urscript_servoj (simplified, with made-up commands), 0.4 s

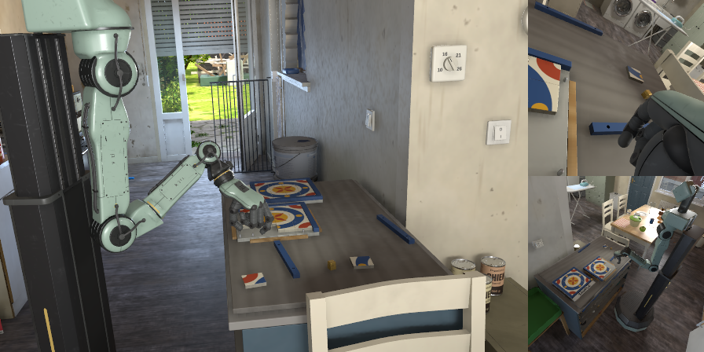R joints -43 -12 134 -34 -103 53, 391 153 70, 0 1 -100, 92 -39 -1, 37, tips 19 18 137, 20 95 139, 8 52 90, -14 48 80. Torso joints 701. Base. Camera 560 -1166 617, -9 96 -27, 100 8 -5
servoj([-0.7552, -0.2055, 2.3413, -0.5864, -1.7926, 0.9205])
rq_move(173)
set_thumb([0.019, 0.018, 0.137])
set_index([0.020, 0.095, 0.139])
set_middle([0.008, 0.052, 0.090])
set_ring([-0.014, 0.048, 0.080])
set_torso([0.701])
set_base([0.000, 0.000, 0.0000])

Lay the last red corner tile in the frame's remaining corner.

servoj([-0.4869, -0.2150, 2.3463, -0.6620, -1.8807, 1.0352])
rq_move(174)
set_index([0.020, 0.094, 0.139])
set_base([0.000, 0.000, -0.0001])
